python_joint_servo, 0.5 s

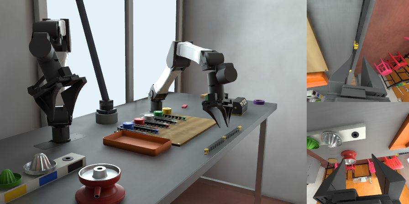R joints -44 -16 110 67 67 -50, 262 -448 154, 48 7 -87, -16 99 -1, 75. L joints 27 48 51 63 86 -59, 538 85 54, 25 -21 -95, 97 8 23, 29. Camera 1040 -1027 388, -59 78 -20, 80 60 1
right.servo_j([-0.771, -0.277, 1.913, 1.178, 1.176, -0.864])
right.gripper.move(0.075)
left.servo_j([0.472, 0.838, 0.882, 1.103, 1.499, -1.034])
left.gripper.move(0.029)

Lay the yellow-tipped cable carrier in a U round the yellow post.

left.servo_j([0.468, 0.853, 0.884, 1.092, 1.496, -1.039])
